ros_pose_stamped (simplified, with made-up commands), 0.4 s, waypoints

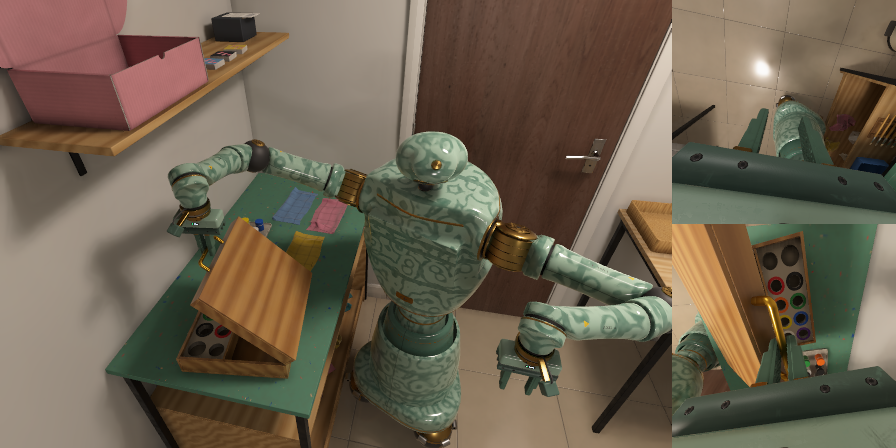R 543 -392 1091, -1 -2 -100, 54 -84 1, 10. L 344 369 948, 0 0 -100, 37 -93 0, 41. Base. Camera 944 355 1750, -63 -50 -60, -61 79 -2
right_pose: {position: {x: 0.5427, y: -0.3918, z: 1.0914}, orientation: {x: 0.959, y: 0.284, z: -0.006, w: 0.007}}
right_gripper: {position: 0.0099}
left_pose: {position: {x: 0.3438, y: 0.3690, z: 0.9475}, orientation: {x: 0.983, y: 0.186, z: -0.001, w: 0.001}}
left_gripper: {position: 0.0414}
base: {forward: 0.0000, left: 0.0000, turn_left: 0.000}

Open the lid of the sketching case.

right_pose: {position: {x: 0.5208, y: -0.3553, z: 1.1199}, orientation: {x: 0.958, y: 0.285, z: -0.008, w: 0.003}}
right_gripper: {position: 0.0000}
left_pose: {position: {x: 0.3439, y: 0.3694, z: 0.9474}, orientation: {x: 0.983, y: 0.186, z: -0.001, w: 0.002}}
